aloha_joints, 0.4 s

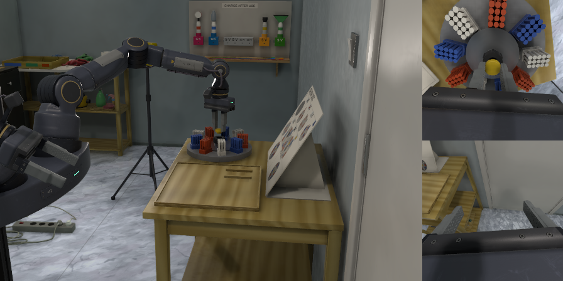R joints 30 -8 -14 140 83 38 40, 375 -305 248, 82 27 -50, 31 -95 0, 110. L joints 63 56 57 57 117 -79 -127, 482 584 96, 0 0 -100, -93 37 0, 26. Torso joints 537. Base. Camera 879 -1098 591, -24 92 -30, 97 25 0
[1.102, 0.979, 0.987, 1.002, 2.035, -1.386, -2.224, 0.24, 0.524, -0.142, -0.241, 2.448, 1.455, 0.659, 0.703, 1.00, 0.537, 0.000, 0.000, 0.000]

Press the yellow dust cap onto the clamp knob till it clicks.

[1.104, 0.998, 0.979, 0.999, 2.023, -1.366, -2.226, 0.00, 0.525, -0.143, -0.241, 2.449, 1.455, 0.659, 0.703, 1.00, 0.537, 0.000, 0.000, 0.000]
